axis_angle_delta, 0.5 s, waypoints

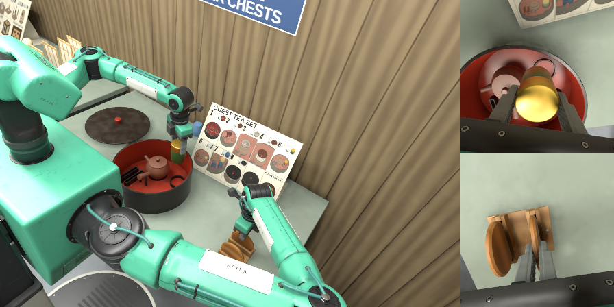R 434 -379 85, 1 1 -100, 100 0 1, 7. L 523 7 192, 0 0 -100, -32 -95 0, 55. Base. Camera -119 -559 929, 67 35 -66, 57 -81 15

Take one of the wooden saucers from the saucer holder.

right position: 0.0 0.0 -0.1; rotation: -0.89 0.44 -0.12 0.2; gripper: 0.0
left position: -1.6 -1.9 -7.9; rotation: -0.03 -0.06 -1.00 0.5; gripper: 4.2
base: 0.0 0.0 0.0
